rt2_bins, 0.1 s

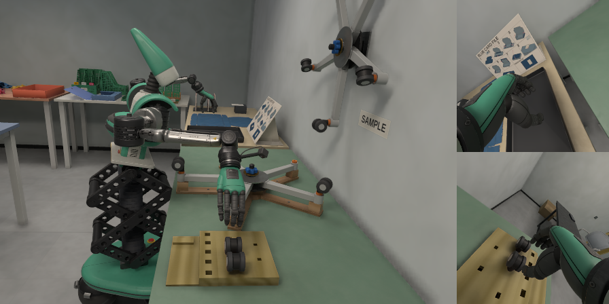R 212 -796 146, -4 -15 -99, -25 -96 15, 55, tips 15 12 125, 21 82 126, 4 81 125, -13 82 122, -28 84 110. L 479 400 206, 0 -1 -100, -100 9 0, 54, tips 15 -12 124, 21 -82 125, 4 -82 126, -12 -82 121, -27 -84 110. Base. Camera -95 -1515 590, 34 89 -31, 94 -34 6

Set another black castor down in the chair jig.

0 128 127 122 128 128 128 111 128 128 128 128 128 128 128 128 128 128 128 128 128 128 128 128 128 128 128 128 128 112 128 128 128 128 128 128 128 128 128 128 128 128 128 128 128 128 128 128
